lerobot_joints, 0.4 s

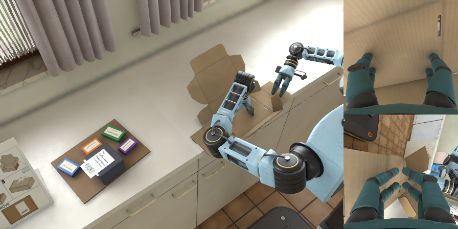R joints 69 55 -81 75 -42 86 79, 458 -205 43, -32 78 -54, -21 50 84, 5, tips 18 -11 131, 19 11 131, -19 11 132, -19 -11 131. L joints 69 15 -73 85 -112 99 143, 480 19 14, 1 0 -100, 21 98 0, 112, tips 18 66 131, 19 -66 131, -19 -66 131, -19 66 131. Torso joints 734. Base. Camera -144 752 1119, 56 -34 -76, -57 -82 -5
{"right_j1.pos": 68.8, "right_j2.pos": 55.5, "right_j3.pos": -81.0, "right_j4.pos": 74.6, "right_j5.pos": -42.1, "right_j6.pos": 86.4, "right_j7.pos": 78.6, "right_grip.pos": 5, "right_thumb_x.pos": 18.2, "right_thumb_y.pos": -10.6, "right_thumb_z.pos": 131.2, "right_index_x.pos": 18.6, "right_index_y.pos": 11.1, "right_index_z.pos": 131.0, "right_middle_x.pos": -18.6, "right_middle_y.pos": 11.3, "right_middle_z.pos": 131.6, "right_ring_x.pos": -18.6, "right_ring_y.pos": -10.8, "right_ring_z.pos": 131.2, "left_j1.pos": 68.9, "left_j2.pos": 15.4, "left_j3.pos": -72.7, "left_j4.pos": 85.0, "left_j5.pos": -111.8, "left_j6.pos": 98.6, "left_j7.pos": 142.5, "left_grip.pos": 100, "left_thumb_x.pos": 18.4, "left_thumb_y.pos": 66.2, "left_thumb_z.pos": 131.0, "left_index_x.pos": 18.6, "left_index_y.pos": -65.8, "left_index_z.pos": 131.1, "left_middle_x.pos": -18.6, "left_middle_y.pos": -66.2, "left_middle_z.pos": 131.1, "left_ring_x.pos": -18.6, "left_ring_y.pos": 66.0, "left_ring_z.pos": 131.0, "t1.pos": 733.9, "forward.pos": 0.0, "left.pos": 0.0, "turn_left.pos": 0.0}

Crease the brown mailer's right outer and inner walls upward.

{"right_j1.pos": 69.0, "right_j2.pos": 55.5, "right_j3.pos": -80.9, "right_j4.pos": 72.2, "right_j5.pos": -42.2, "right_j6.pos": 88.8, "right_j7.pos": 77.3, "right_grip.pos": 5, "right_thumb_x.pos": 18.2, "right_thumb_y.pos": -10.6, "right_thumb_z.pos": 131.2, "right_index_x.pos": 18.6, "right_index_y.pos": 11.4, "right_index_z.pos": 131.1, "right_middle_x.pos": -18.6, "right_middle_y.pos": 11.1, "right_middle_z.pos": 131.2, "right_ring_x.pos": -18.6, "right_ring_y.pos": -11.1, "right_ring_z.pos": 131.3, "left_j1.pos": 68.4, "left_j2.pos": 15.5, "left_j3.pos": -73.3, "left_j4.pos": 84.4, "left_j5.pos": -112.2, "left_j6.pos": 97.9, "left_j7.pos": 141.7, "left_grip.pos": 90, "left_thumb_x.pos": 18.6, "left_thumb_y.pos": 64.4, "left_thumb_z.pos": 131.3, "left_index_x.pos": 18.6, "left_index_y.pos": -60.6, "left_index_z.pos": 133.1, "left_middle_x.pos": -18.6, "left_middle_y.pos": -63.3, "left_middle_z.pos": 132.0, "left_ring_x.pos": -18.6, "left_ring_y.pos": 63.1, "left_ring_z.pos": 132.9, "t1.pos": 733.3, "forward.pos": 0.1, "left.pos": -0.1, "turn_left.pos": 0.0}
